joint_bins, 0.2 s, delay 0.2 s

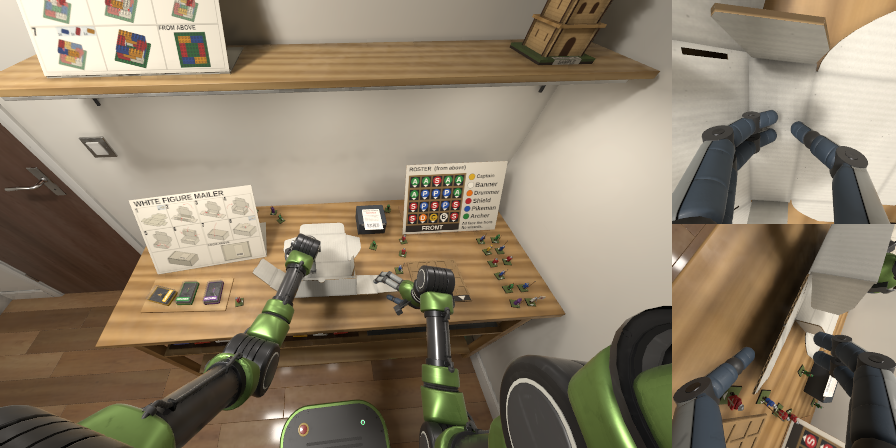R joints 13 -9 113 7 -99 -55, 479 -210 97, 54 51 -67, 49 46 74, 65, tips 0 -42 146, 12 40 147, -12 40 146. L joints -20 22 66 -15 -50 -156, 635 39 25, 0 0 -100, 100 -3 0, 14, tips 0 16 145, 12 -15 147, -12 -15 147. Torso joints 712. Base. Head -5 50. Camera 111 -8 894, 64 -6 -77, -10 -100 0

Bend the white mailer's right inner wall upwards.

128 128 127 128 128 128 131 128 128 128 128 128 128 128 128 128 128 125 132 135 110 125 29 128 128 128 128 128 128 128 128 128 128 128 128 128 128 128
